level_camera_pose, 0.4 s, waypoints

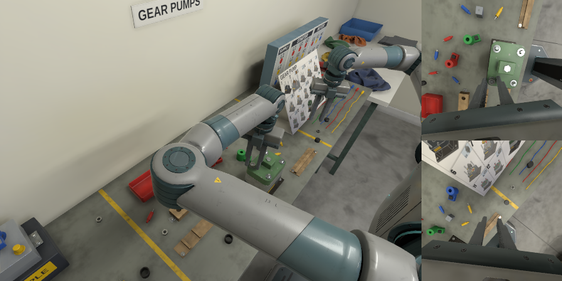R 469 606 796, 0 100 0, 98 0 -19, 30. L 171 620 542, 0 100 0, 91 0 -41, 27. Base. Camera 777, 3 69 72, 100 -4 0
R617651449500600500598500481030 L543655386500600500591500459027 B500500500

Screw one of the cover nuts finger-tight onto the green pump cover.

L543655386500600500583500556027
